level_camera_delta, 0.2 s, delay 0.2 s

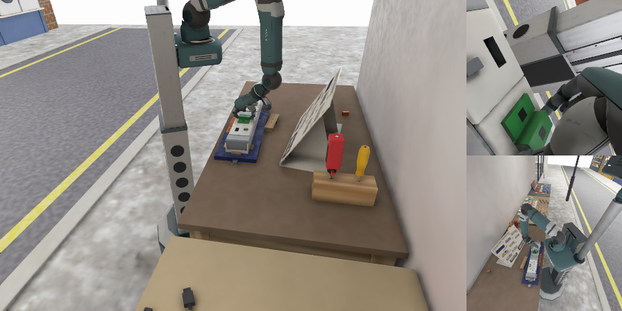R 32 601 1249, 5 91 41, -99 -1 15, 33, tips 15 13 125, 15 79 125, 6 44 68. Base. Camera 688, -2 54 84, 100 3 0

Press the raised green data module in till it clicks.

R500500500500500500507t500496500i500506500m500500505 B500500500
